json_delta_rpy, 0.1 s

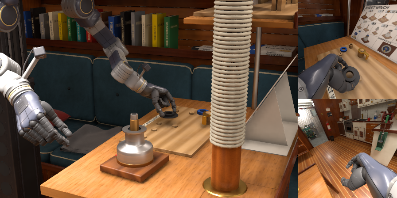R 519 -468 1084, 61 36 -71, 50 -87 -1, 20, tips 15 23 124, 15 71 125, 6 43 74, -10 41 66, -21 39 60. L 463 235 921, 57 -19 -80, -32 -95 0, 35, tips 15 -12 125, 16 -79 125, 6 -45 62, -10 -43 56, -22 -41 51. Base. Camera 1083 -1165 1440, -43 85 -29, 89 45 -1

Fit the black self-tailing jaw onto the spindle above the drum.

{"right": {"grip": 0.20}, "left": {"position": {"x": 4.6, "y": -18.4, "z": 18.4}, "rotation": {"roll": 0.1, "pitch": 0.1, "yaw": -3.6}, "grip": 0.20}}
